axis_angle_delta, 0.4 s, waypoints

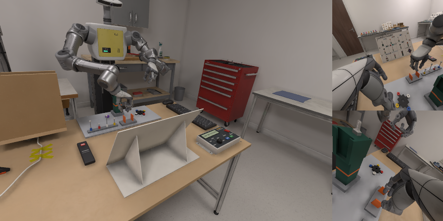R 711 -144 112, -1 0 -100, -5 100 0, 18, tips 16 33 134, 25 67 135, 7 68 135, -11 44 72. L 596 80 244, 0 -41 -91, -100 0 0, 22, tips 15 -24 122, 17 -78 123, 7 -47 80, -11 -44 71. Base. Camera 1585 -525 557, -70 58 -42, 60 80 10

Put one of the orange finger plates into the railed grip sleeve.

right position: 0.0 -0.2 -4.4; rotation: -0.23 -0.97 0.07 0.8; gripper: 1.8; thumb: 0.0 0.0 0.0; index: 0.0 0.0 0.0; middle: 0.0 0.0 0.0; ring: 0.0 0.0 0.0
left position: 0.0 0.0 0.0; gripper: 2.2; thumb: 0.0 0.0 0.0; index: 0.0 0.0 0.0; middle: 0.0 0.0 0.0; ring: 0.0 0.0 0.0
base: 0.0 0.0 0.0
